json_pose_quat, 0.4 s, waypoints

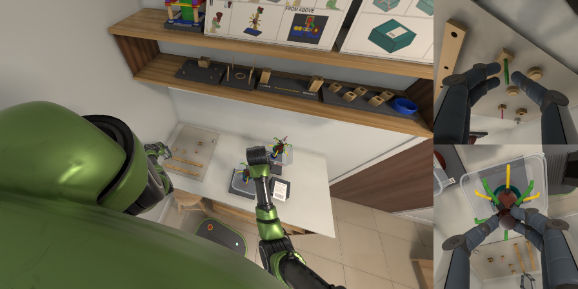R 483 28 295, 0 -1 -100, -100 -1 0, 14, tips 0 -16 145, 12 15 146, -12 15 146. L 402 613 57, 26 -20 -95, 77 64 7, 14, tips 0 16 145, 12 -15 146, -12 -15 146. Base. Camera 94 36 1019, 48 26 -83, 48 -88 0
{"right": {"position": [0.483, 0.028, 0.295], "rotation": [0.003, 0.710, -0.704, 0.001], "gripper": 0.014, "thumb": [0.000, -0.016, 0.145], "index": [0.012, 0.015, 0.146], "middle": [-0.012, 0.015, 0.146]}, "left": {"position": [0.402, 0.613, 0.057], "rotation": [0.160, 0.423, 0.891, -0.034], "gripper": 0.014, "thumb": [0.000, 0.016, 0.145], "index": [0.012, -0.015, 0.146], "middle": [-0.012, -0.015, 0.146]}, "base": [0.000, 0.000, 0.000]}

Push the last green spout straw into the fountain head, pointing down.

{"right": {"position": [0.484, 0.028, 0.294], "rotation": [0.002, 0.711, -0.703, 0.001], "gripper": 0.000, "thumb": [0.000, 0.005, 0.136], "index": [0.012, -0.003, 0.138], "middle": [-0.012, -0.003, 0.139]}, "left": {"position": [0.401, 0.612, 0.064], "rotation": [0.163, 0.426, 0.889, -0.037], "gripper": 0.015, "thumb": [0.000, 0.017, 0.146], "middle": [-0.012, -0.016, 0.146]}}
